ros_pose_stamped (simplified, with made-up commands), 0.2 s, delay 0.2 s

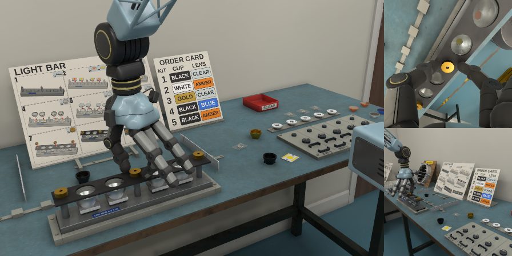R 460 558 906, 0 0 -100, -78 -63 0, 38, tips 0 -32 176, 30 124 157, 0 29 178, -30 124 157. Base. Camera -289 663 1308, 88 -28 -39, -32 -95 -4
pose: {position: {x: 0.4597, y: 0.5582, z: 0.9057}, orientation: {x: -0.902, y: 0.432, z: 0.000, w: 0.001}}
gripper: {position: 0.0378}
thumb: {thumb_x: 0.0000, thumb_y: -0.0317, thumb_z: 0.1759}
index: {index_x: 0.0303, index_y: 0.1240, index_z: 0.1573}
middle: {middle_x: 0.0000, middle_y: 0.0294, middle_z: 0.1780}
ring: {ring_x: -0.0303, ring_y: 0.1240, ring_z: 0.1573}
base: {forward: 0.0000, left: 0.0000, turn_left: 0.000}

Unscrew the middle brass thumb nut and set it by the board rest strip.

pose: {position: {x: 0.4587, y: 0.5596, z: 0.9045}, orientation: {x: -0.903, y: 0.431, z: 0.000, w: 0.001}}
gripper: {position: 0.0357}
thumb: {thumb_x: 0.0000, thumb_y: -0.0298, thumb_z: 0.1760}
index: {index_x: 0.0303, index_y: 0.1249, index_z: 0.1570}
middle: {middle_x: 0.0000, middle_y: 0.0274, middle_z: 0.1780}
ring: {ring_x: -0.0303, ring_y: 0.1250, ring_z: 0.1570}
